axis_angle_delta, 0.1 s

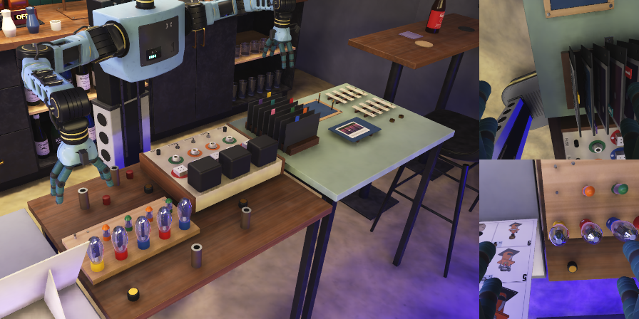R 433 -609 268, 0 0 -100, 30 96 0, 108, tips 19 -62 131, 19 63 131, -19 63 131, -19 -63 131. L 372 398 305, 0 0 -100, 93 -37 0, 112, tips 19 66 131, 19 -66 131, -19 -66 131, -19 66 131. Base. Camera 1233 -1155 952, -46 71 -54, 81 58 7

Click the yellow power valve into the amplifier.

right position: 0.0 0.0 -3.3; gripper: 8.8; thumb: 0.0 1.2 0.0; index: 0.0 -1.1 0.0; middle: 0.0 -1.1 0.0; ring: 0.0 1.2 0.0
left position: 0.0 0.0 0.0
base: 0.0 0.0 0.0
